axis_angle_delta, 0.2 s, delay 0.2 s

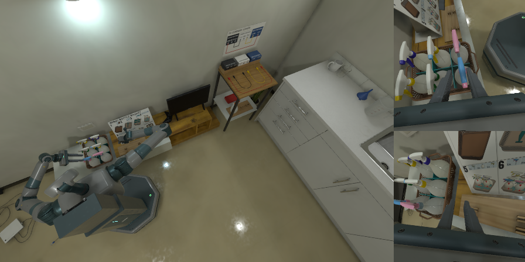R 482 -262 154, 41 47 -78, -17 -80 -58, 24. L 524 87 211, -11 -55 -83, -97 26 -4, 39. Base. Camera -426 -447 1708, 32 -30 -90, -61 -79 4

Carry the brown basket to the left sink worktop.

right position: 4.4 9.8 -4.5; rotation: -0.40 -0.41 -0.82 0.2
left position: 4.0 5.7 0.2; rotation: -0.02 -0.70 -0.72 19.0; gripper: 3.3
base: 0.0 0.0 0.0
